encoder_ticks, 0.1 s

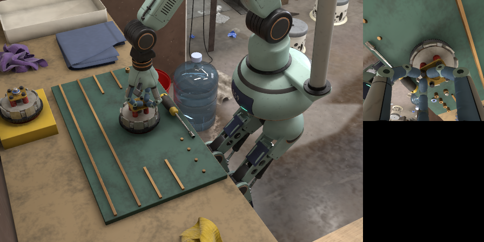R joints -4 19 108 -1 44 68, 443 34 104, 0 0 -100, 45 -89 0, 15, tips 0 -15 132, 13 8 133, -14 8 133. Torso joints 228. Base. Camera 785 989 940, -33 -67 -67, -90 44 0
2000,2266,3272,2039,2543,2820,15,0,-15,132,13,8,133,-14,8,133,228,0,0,2048

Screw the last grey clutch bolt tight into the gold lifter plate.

2000,2266,3272,2038,2545,2508,15,0,-16,133,14,9,133,-14,8,133,228,0,0,2048
